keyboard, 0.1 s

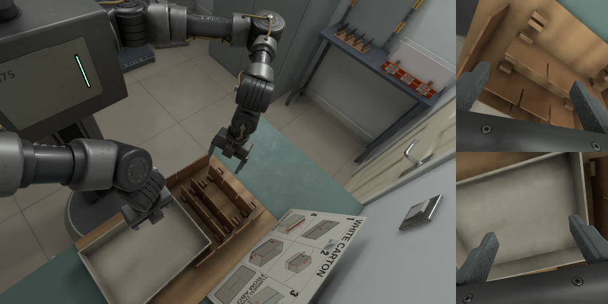R -103 669 209, -2 100 6, 75 -2 66, 84. L 98 704 411, -16 98 -14, 90 8 -44, 96. Base. Camera 852, 13 83 54, 99 -16 0

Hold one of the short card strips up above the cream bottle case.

R> a1 r3 s1 i4 e6 j2 x33 L> a5 f1 s10 e7 l1 x33
